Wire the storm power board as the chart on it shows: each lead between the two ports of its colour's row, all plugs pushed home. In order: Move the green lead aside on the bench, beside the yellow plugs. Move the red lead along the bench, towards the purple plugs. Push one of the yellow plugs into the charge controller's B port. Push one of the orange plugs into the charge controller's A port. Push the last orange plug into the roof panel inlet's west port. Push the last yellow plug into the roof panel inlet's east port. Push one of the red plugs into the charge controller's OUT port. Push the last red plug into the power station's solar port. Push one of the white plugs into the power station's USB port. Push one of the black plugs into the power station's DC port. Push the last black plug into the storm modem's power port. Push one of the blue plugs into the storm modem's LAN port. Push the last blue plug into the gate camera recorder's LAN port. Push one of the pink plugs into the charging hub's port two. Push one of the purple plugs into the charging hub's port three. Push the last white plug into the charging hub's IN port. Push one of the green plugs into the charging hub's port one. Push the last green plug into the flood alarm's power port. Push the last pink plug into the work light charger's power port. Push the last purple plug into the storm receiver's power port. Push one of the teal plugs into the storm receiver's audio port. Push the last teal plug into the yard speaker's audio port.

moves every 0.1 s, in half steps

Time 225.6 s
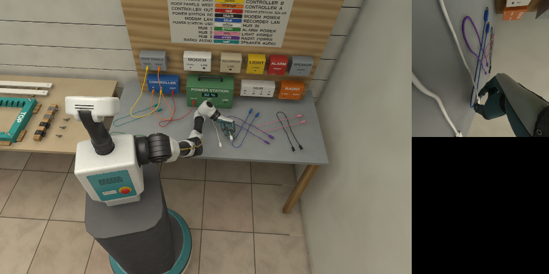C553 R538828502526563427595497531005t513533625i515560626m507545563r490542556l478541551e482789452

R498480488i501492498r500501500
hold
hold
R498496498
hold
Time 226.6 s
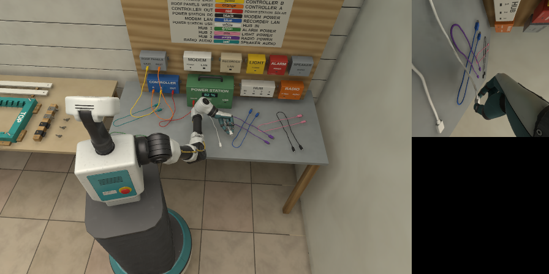C553 R535815503539562432588498548004t513533624i515561626m507545563r490543556l478542551e486791446

R453424518496442506500
R445432522496438508500t503513496i502488496
R441444526496438510500t503515496i502487496m500500499
R437458532496438510500t503516495i502485495
R437472536496438510500t503518494i502484494
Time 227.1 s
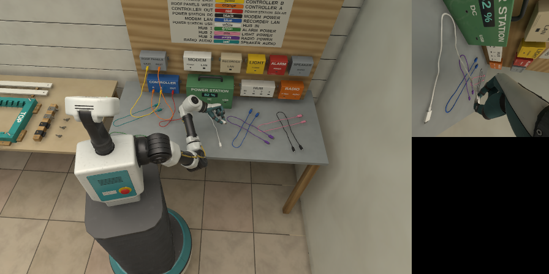C553 R524802510562564455555505583004t514534625i516561626m507545563r490543556l478542551e487795437

R435480538496438510500t503520493i502482493
R433484540496436510500
R433488540496436510500t503519494
R433492540496436508500
R433494540496438508500
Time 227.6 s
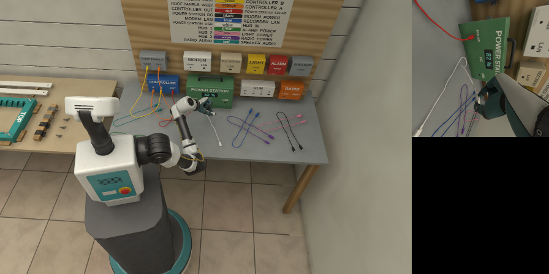C553 R506799522572569494497511599004t513534625i515560626m507545563r490543556l478542551e485797433

R435494538496442506500
R441496534498446504500
R449496528500456504500
R461496521500466504500
R476496513500480502500
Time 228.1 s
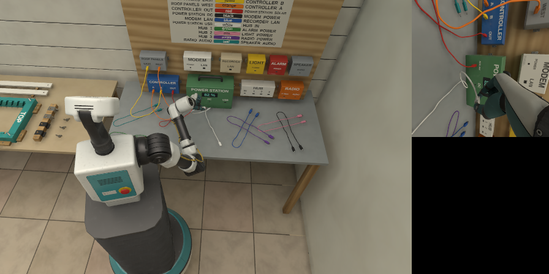C553 R494799530568571520461512591004t513533625i515560626m507545563r490543556l478542551e485798432

Rt503514495i502488496
Rt503510497i501493498
R498498498500500502500t503511497
Ri501492498m500500501
hold
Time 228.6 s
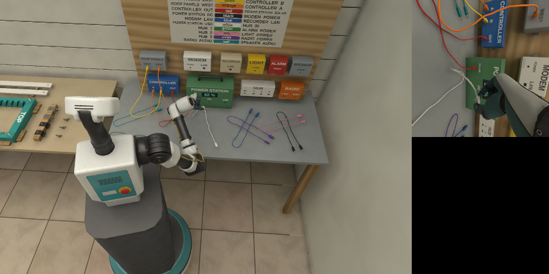C553 R493799531566571522458512590004t514534625i515562626m507545563r490543556l478542551e485797432

hold
hold
hold
B501494495
B503484486
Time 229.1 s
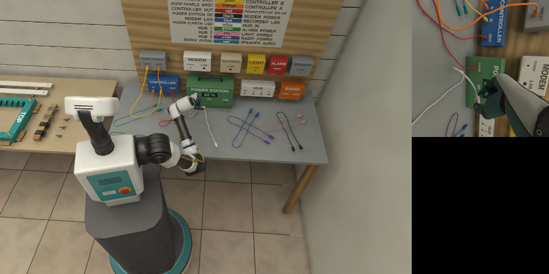C553 R494799531567571522458512590004t514534625i515562626m507545563r490543556l478542551e486797432

B505472476
Rt501509497i502490497 B506461467
B507452459
B508447455
B508445453
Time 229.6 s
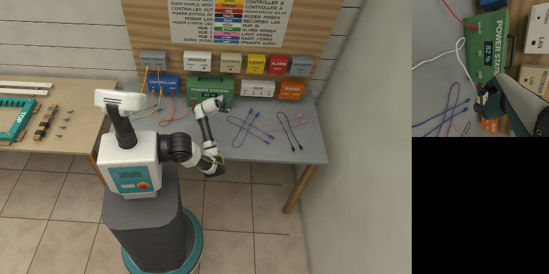C553 R530799527569571514469512594004t514534624i516561626m507545563r490543556l478542551e510797429

B508447454
B507452458
B506461466
B504472476
B503484486
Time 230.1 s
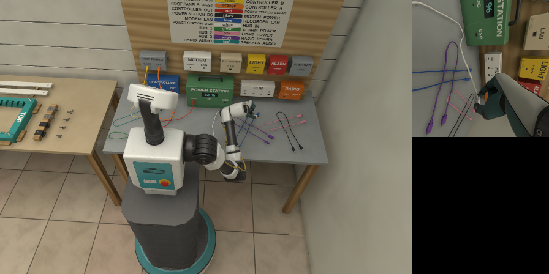C553 R569799516570572504482512598004t514534624i516561626m507545563r490543556l478542551e534798423

hold
hold
hold
hold
hold
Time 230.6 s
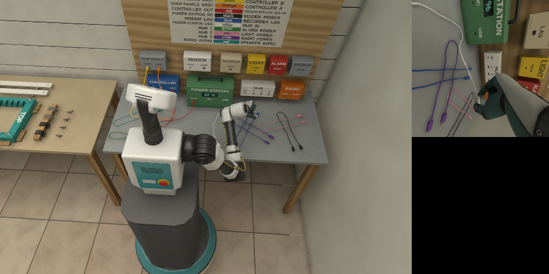C553 R569799516570571504483512598004t514534624i516561626m507545563r490543556l478542551e536797423

hold
hold
hold
hold
hold
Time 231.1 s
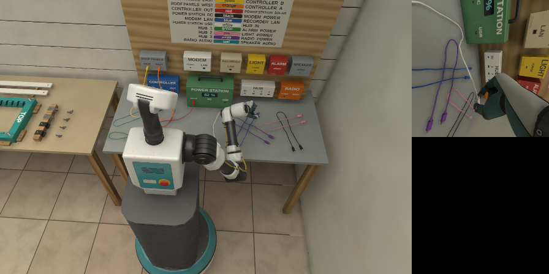C553 R570799516570571504483512598004t514534624i516561626m507545563r490543556l478542551e536797423

hold
hold
hold
R486498509500488500500
R474498518501474502500
R463498528501460502500
